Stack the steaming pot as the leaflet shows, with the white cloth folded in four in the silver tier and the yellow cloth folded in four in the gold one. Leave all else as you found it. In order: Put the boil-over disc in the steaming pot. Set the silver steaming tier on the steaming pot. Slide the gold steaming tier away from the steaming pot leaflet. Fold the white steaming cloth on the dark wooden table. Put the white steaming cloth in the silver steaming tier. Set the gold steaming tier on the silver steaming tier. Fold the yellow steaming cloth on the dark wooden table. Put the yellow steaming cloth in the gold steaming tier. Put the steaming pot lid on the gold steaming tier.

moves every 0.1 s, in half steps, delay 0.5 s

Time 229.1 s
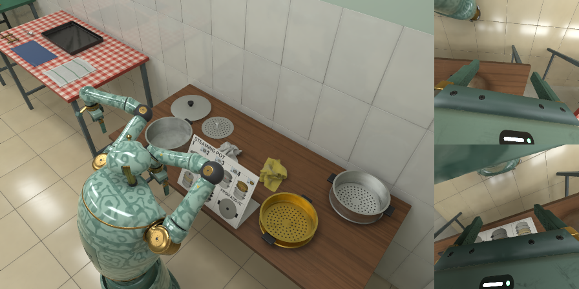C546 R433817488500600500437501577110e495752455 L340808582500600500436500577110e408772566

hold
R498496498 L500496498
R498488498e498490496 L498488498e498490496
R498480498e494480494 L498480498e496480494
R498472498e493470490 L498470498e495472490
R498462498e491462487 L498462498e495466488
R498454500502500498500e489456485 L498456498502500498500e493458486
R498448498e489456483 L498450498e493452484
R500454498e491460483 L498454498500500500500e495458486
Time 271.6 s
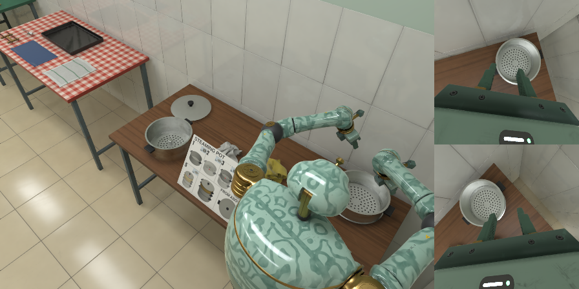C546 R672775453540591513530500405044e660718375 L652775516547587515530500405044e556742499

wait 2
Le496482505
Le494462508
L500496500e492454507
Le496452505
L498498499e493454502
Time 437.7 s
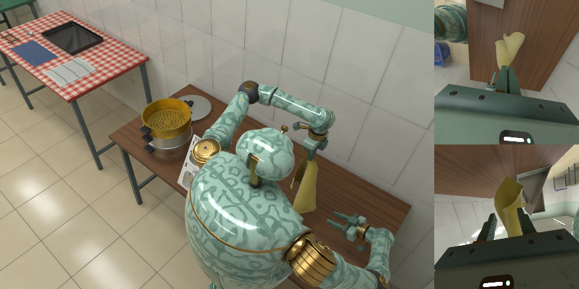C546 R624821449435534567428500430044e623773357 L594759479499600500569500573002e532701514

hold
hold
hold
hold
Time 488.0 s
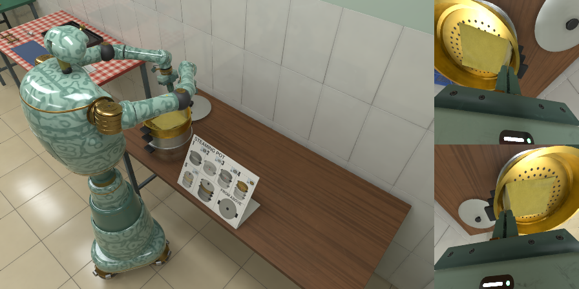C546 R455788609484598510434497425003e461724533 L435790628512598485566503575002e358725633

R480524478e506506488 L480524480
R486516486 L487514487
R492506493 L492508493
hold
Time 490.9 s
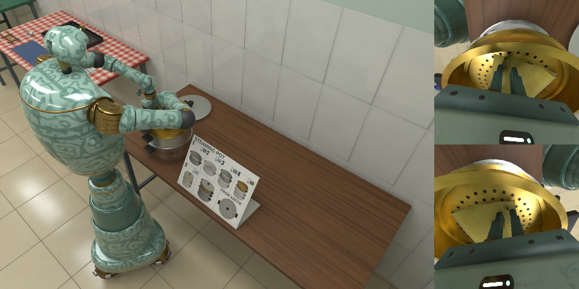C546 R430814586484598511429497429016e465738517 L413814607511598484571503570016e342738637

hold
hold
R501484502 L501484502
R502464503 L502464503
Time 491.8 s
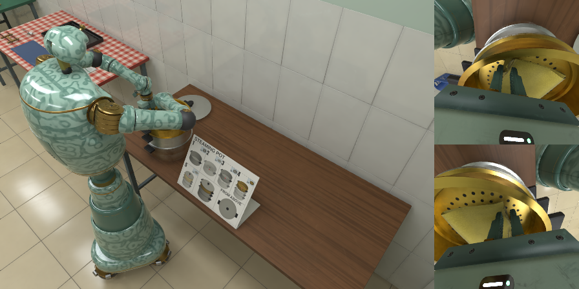C546 R426812583484598511429497429016e467737516 L409812604511598484571503570016e340737638

R513466474498496497509 L447478565512518509509
R514476469496496495500 L434492575513520510500
R517480466496496495500 L429498578516522510500
R516482465496494495500 L431500580516522510500
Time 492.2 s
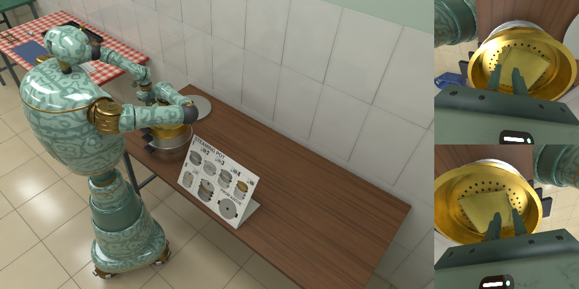C546 R428797584485598511429497430024e470727516 L410797606510598485571503570024e339727642

R516484465496494495500 L431500580516522510500
R517484464496496495500 L429500581517520509500
R517482464496496495500 L429498581519520508500
R516482465496494495500 L431498580519522508500
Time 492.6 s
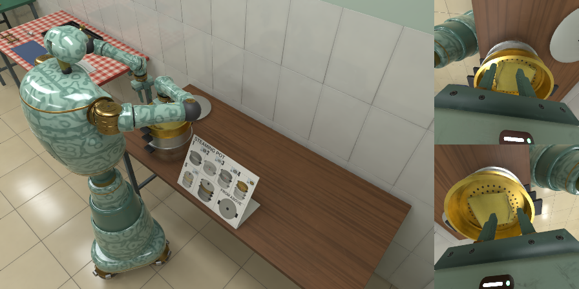C546 R432788579487599510431498428042e473721512 L399791620504600492579502561042e330721646

R516482465496494495500 L430498583519522508500
R516482465496494495500 L432498582518520506500
R516482465496494495500 L432498582519520505500
R516482465496496495500 L433498580519520505500
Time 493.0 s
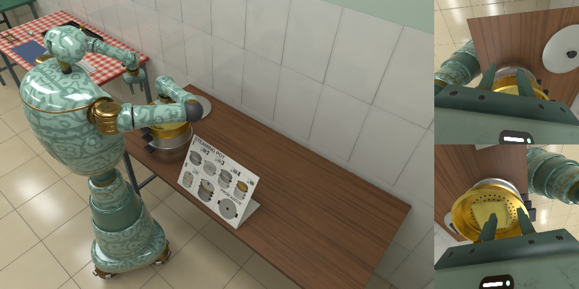C546 R435784571490599507434499425042e475717506 L384791638496600505588501547042e317719648

R517482464496496495500 L433496580518522504500e439488487
R516482465496494495500 L433496580520522502500
R516482465496494495500 L433496580521520501500
R514484466498496497500 L435496576518520501500
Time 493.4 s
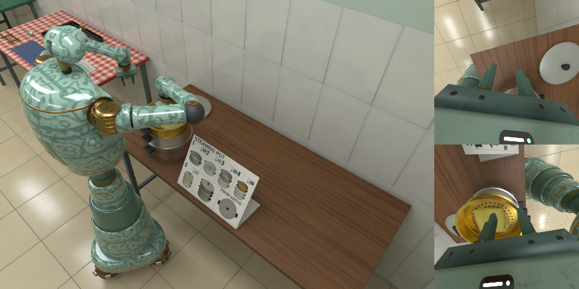C546 R438780564493600505437499423042e477713499 L370790654493598517594501534042e303717647

R515484470498496497500 L443496570517518502500
R511488476498496497500 L458498553514514502500
R508492484498498497500 L473498534510510500500
L485498517
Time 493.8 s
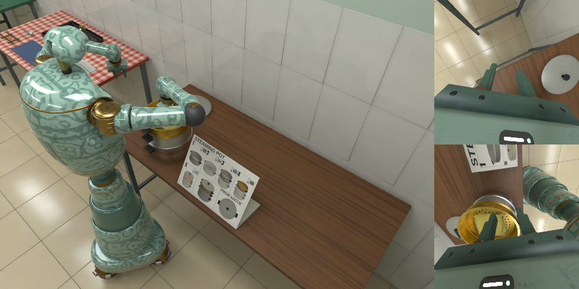C546 R442776556497600502440500420042e478710492 L353790674494594533599500516042e289716644

hold
R500500500
hold
B500500499
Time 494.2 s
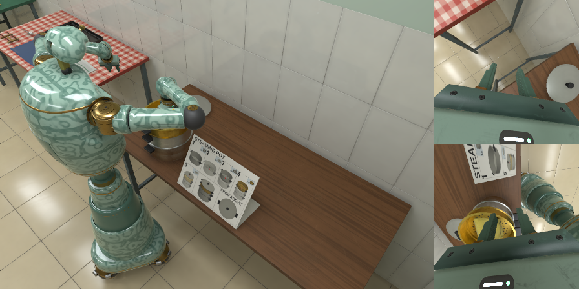C546 R445773549499600501443500418042e478708485 L341789689499589545600500503042e279715640

B502500493
B505501481
B509501468
B513501456
B516502445
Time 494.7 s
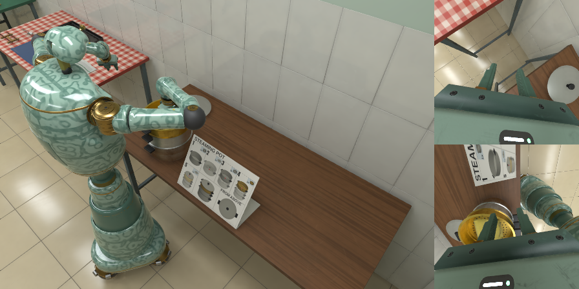C546 R446772548500600500443500418042e478707485 L339789691500588547600500501042e277715639

B517502437
B519502431
B520502427
B521502427
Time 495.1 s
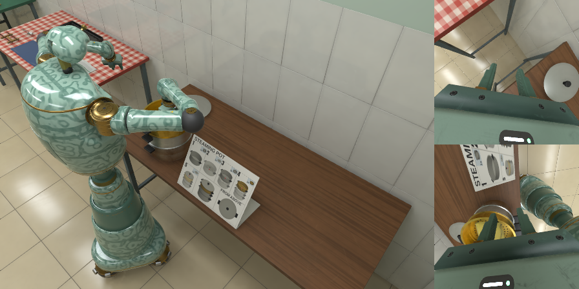C546 R448772545500600500439500421042e477707480 L350789693503588547600500495042e285715645

B520501429
B519501433
B517502440
B514502449
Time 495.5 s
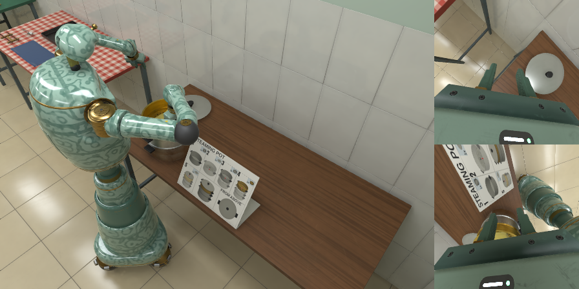C546 R456772532500600500425500434042e472707463 L387789696511588545597500476042e314715661

B511501459
B508501472
B504500485
hold
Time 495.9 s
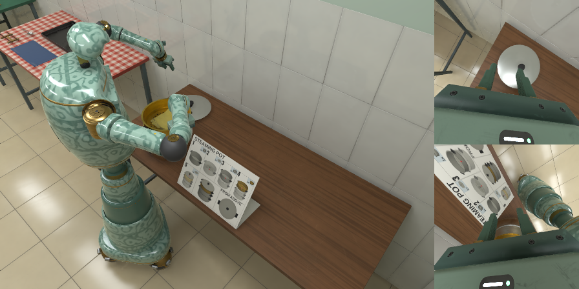C546 R462772515500600500412500452042e462707444 L431789691521588542590500456042e352715673

hold
hold
hold
hold
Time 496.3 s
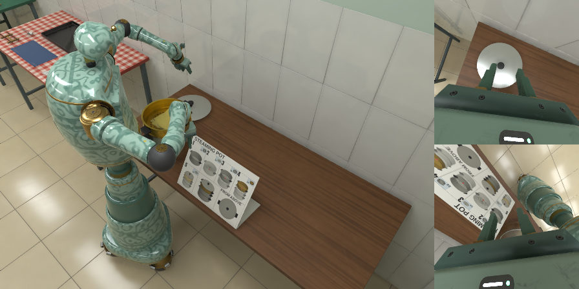C546 R463772505500600500407500464042e454707435 L455789683526588539583500445042e375715676

hold
hold
E502500
E517500
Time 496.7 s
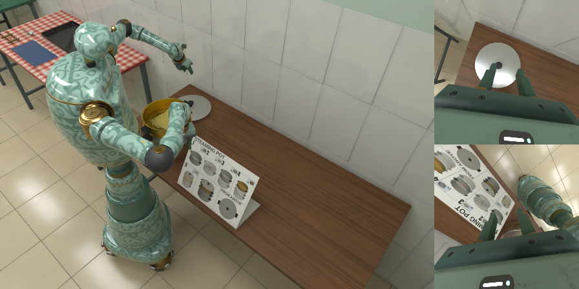C546 R462772504500600500406500465042e453707434 L456789682527588539583500444042e376715675

E546500
E581500
E609500
E624500
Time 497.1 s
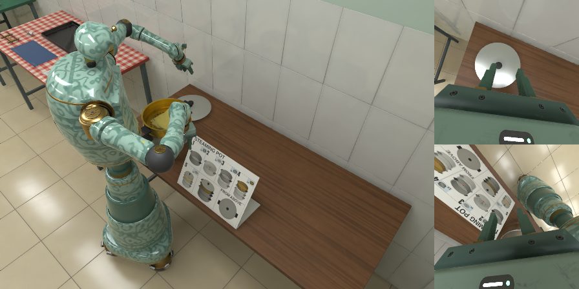C546 R463772504500600500406500465042e453707434 L456789682527588539583500444042e376715675

E623500
E605500
E574500
hold
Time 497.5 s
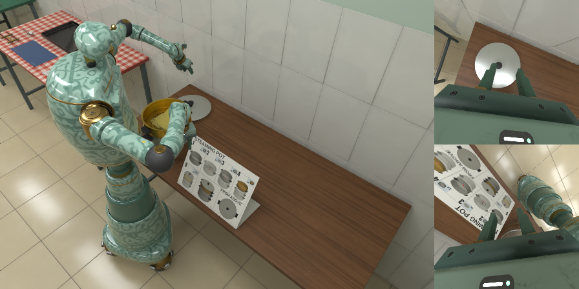C546 R463772504500600500406500465042e453707434 L456789682527588539583500444042e376715675

hold
hold
hold
hold
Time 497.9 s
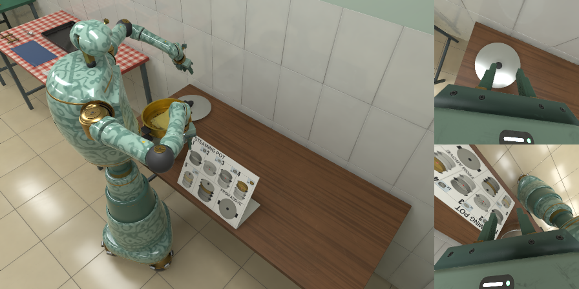C546 R463772505500600500406500465042e453707434 L456789682527588539583500444042e376715675

hold
hold
L498512501500500500506
L497530499500500500511
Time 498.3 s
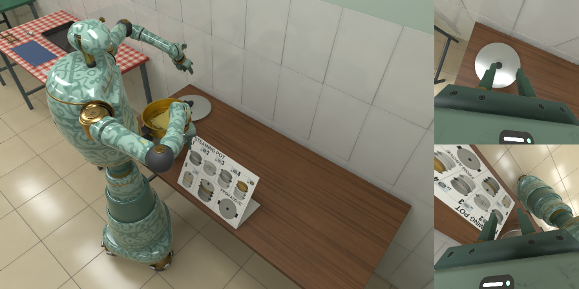C546 R463772504500600500406500465042e453707434 L456789682527588539583500444042e376715675

L496552500
L496570500500500500505
L494582501
L493586499500500500505
L493586499
L493586499500500500504
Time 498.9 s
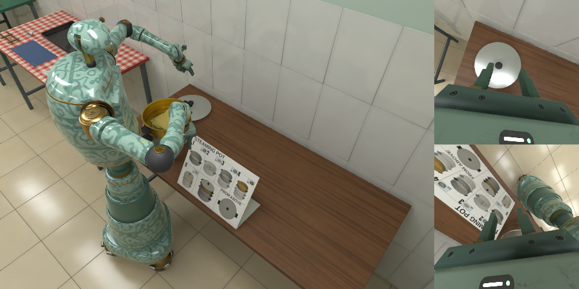C546 R463772504500600500406500465042e453707434 L456792682526588539583500444053e376716675

L494586501
L494586501
L493582499e529540477
L493574499e526538476
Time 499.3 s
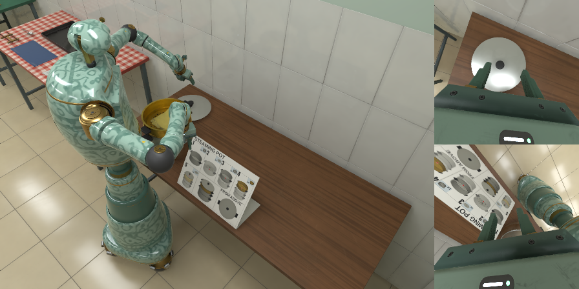C546 R463772504500600500406500465042e453707434 L455807683526588539583500444063e381722674

L496556500e519532480
L496536500502500499503
L497516499
hold
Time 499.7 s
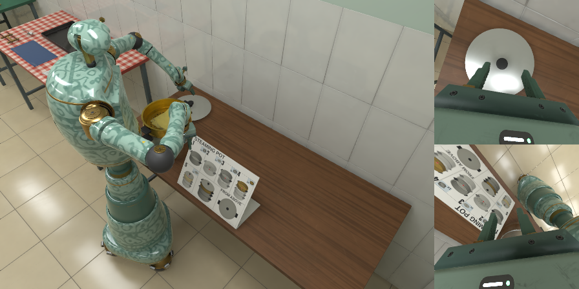C546 R463772504500600500406500465042e453707434 L454830683526589539583500444067e387732670

hold
hold
hold
L498508505
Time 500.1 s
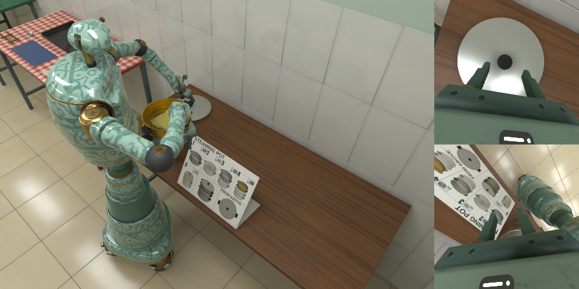C546 R463772504500600500406500465042e453707434 L453843683526588539583500444070e392739665

L499518512
L500530518
L502538523
L503536521
L505530515
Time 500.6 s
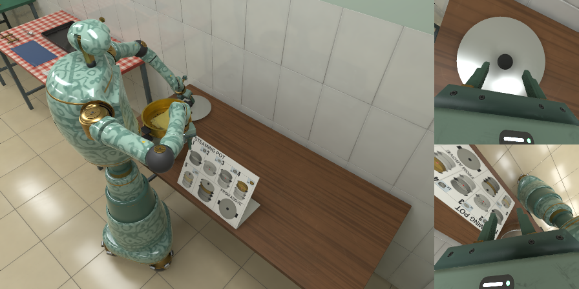C546 R463772504500600500406500465042e453707434 L453843683526588539583500444070e392739665

L504520509499500498500
L503514505
hold
hold
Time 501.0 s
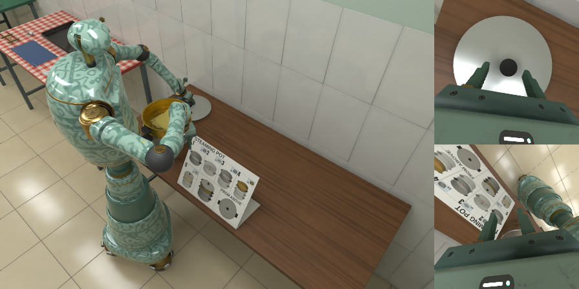C546 R463772504500600500406500465042e453707434 L453851687526588539583500444070e395744661

hold
L500498500500500500460
L500498500500500500460
L500500500500500500460
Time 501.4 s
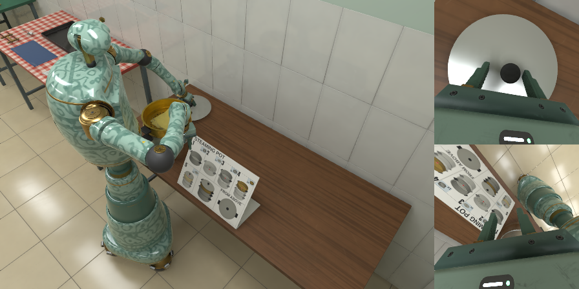C546 R463772504500600500406500465042e453707434 L454855690527588539583500444070e398748657

L500500500500500500490
L500500500500500500490
L500500500500500500490
hold
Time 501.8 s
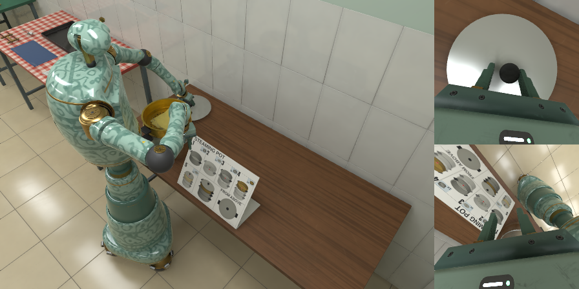C546 R463772504500600500406500465042e453707434 L454855689527588539583500444039e398749657

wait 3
L498488501
L498474501
L500450500500498500500
L500428500500494500500
L501410502500490500500
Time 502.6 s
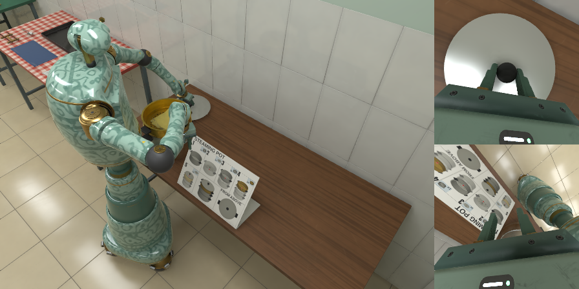C546 R463772504500600500406500465042e453707434 L454855689527588539583500444039e398749657

L500404500500486500500
L500396500500482500500
L498394501500482500500
L500394500500482500500
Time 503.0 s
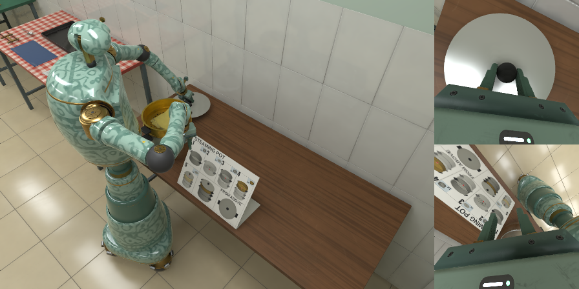C546 R463772505500600500406500465042e453707434 L454847690526588539584500445039e396744661

L499394498500480500500e477452517
L498394492500478500500e480454514
L494398483500478500500e483462510
L491402471500478500500
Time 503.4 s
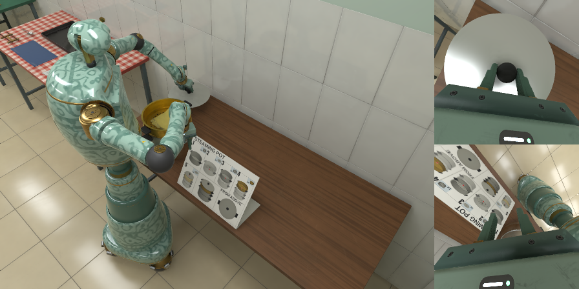C546 R463772505500600500406500465042e453707434 L454826690521588542589500455039e389731669

L488408459500478500500
L483426444501478502500
L480448430501478502500
L478470415500480500500
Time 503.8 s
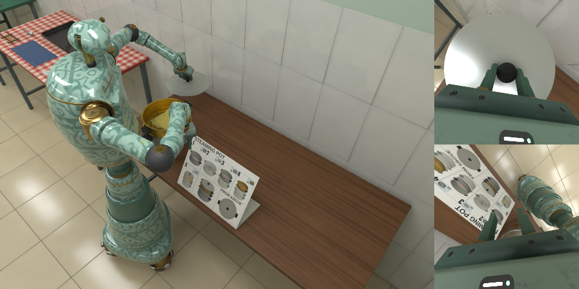C546 R463772505500600500406500465042e453707434 L453803688515588545595500469039e383721673

L473486405498480501500
L469492397499480503500
L470494395501480502500
L471496396500480500500e561492480
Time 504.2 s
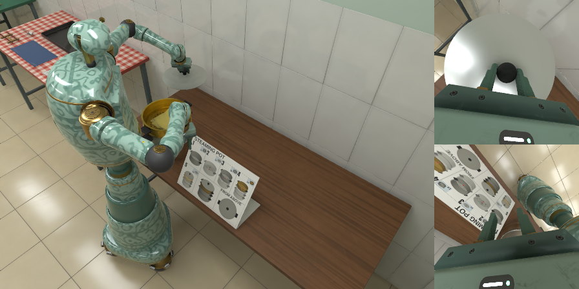C546 R463772505500600500406500465042e453707434 L450785678507588547599500486039e381715675

L471496396498480501500e568486475
L468494395499480503500
L468496395501480502500
L470498399500482500500
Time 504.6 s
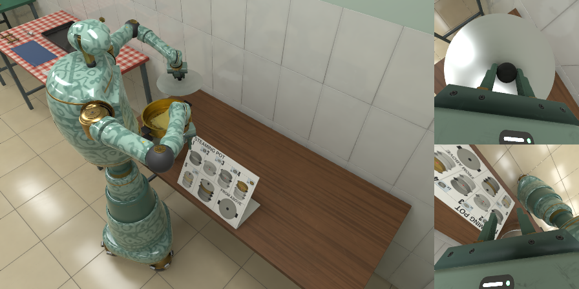C546 R463772505500600500406500465042e453707434 L445782660501588547600500499039e387715673

L471498401498484501500
L474506413498488501500
L478514424501492502500
L481522436
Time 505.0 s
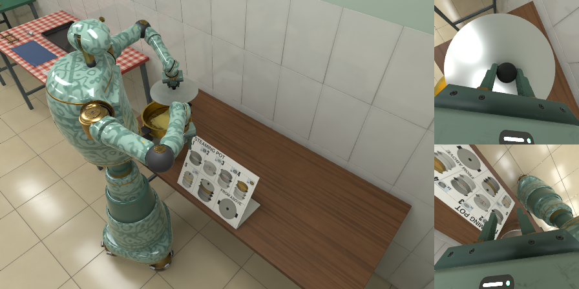C546 R463772505500600500406500465042e453707434 L438781635493588547599500516039e402712668

L485524450498498501500
L487518464
L492510477
L495504489
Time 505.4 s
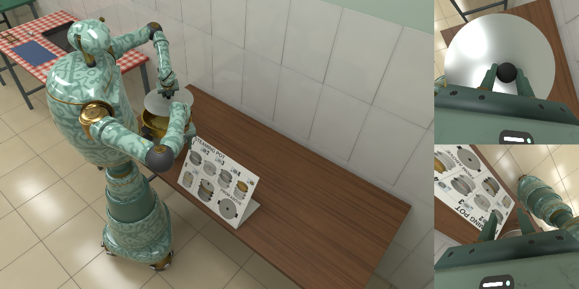C546 R463772504500600500406500465042e453707434 L432783615488588546596499526039e418710656

L498500496
hold
hold
L499502498
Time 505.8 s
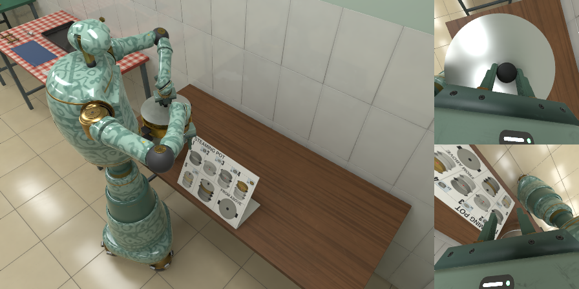C546 R463772504500600500407500465042e453707434 L429787605487588545596500528039e427713647

L499506498
L499512498
L499516498
L499518498e499520498
L500516500e497522499
